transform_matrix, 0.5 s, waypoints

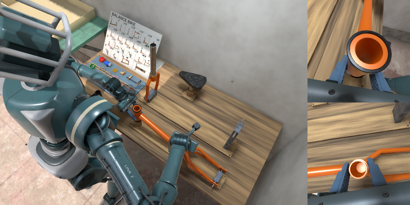R 325 -439 169, 50 5 -87, 10 -99 0, 37. L 321 -138 105, 1 -70 -71, -100 -1 0, 42. Base. Camera -114 -582 1106, 45 35 -82, 61 -79 0
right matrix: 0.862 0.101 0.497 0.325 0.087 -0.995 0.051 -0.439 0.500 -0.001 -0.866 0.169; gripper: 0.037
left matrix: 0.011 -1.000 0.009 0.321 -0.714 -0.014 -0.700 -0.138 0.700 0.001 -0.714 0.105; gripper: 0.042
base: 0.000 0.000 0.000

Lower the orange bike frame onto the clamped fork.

right matrix: 0.862 0.101 0.497 0.326 0.087 -0.995 0.051 -0.440 0.500 0.000 -0.866 0.192; gripper: 0.020
left matrix: 0.011 -1.000 0.011 0.322 -0.714 -0.015 -0.699 -0.139 0.700 0.000 -0.715 0.129; gripper: 0.020
